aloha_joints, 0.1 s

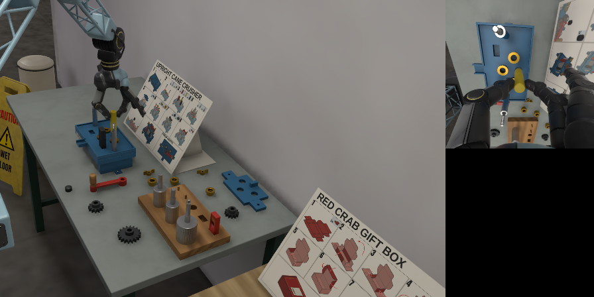R joints -46 54 -4 79 2 45 43, 643 554 169, 4 1 -100, 100 -1 4, 16, tips 0 -21 175, 30 95 176, 0 18 177, -30 100 175. Torso joints 596. Base. Camera 86 -879 973, 51 69 -52, 83 -54 10
[-0.807, 0.951, -0.065, 1.380, 0.043, 0.779, 0.749, 0.10, 0.000, -0.021, 0.175, 0.030, 0.095, 0.176, 0.000, 0.018, 0.177, -0.030, 0.100, 0.175, 0.596, 0.000, 0.000, 0.000]

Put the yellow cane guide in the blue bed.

[-0.806, 0.953, -0.064, 1.381, 0.043, 0.776, 0.748, 0.01, 0.000, -0.006, 0.169, 0.030, 0.095, 0.177, 0.000, -0.006, 0.167, -0.030, 0.099, 0.175, 0.596, 0.000, 0.000, 0.000]
